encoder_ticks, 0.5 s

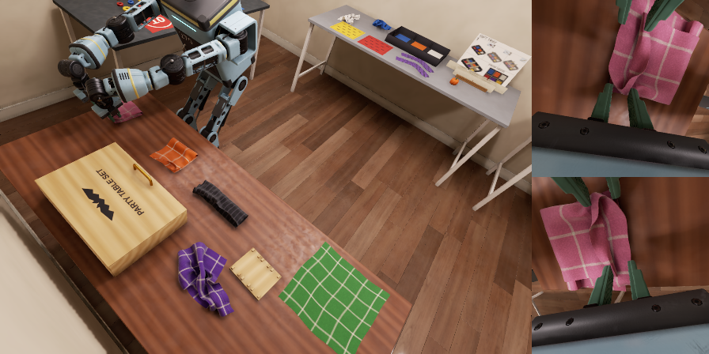R joints 104 -7 -81 16 93 -92 -67, 612 -53 35, -29 19 -94, 95 0 -30, 24. L joints 103 -4 -77 21 91 -92 -63, 611 49 40, -29 -22 -93, -95 -1 30, 24. Torso joints 404. Base. Camera 1065 1127 1005, -57 -30 -76, -64 75 19
3230,1969,1125,2227,3110,1000,1288,24,3221,1998,1169,2289,3083,996,1332,24,404,0,0,2048

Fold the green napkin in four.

3239,2059,1126,2424,3088,1042,1386,24,3231,2062,1172,2432,3061,1030,1401,24,404,0,0,2048
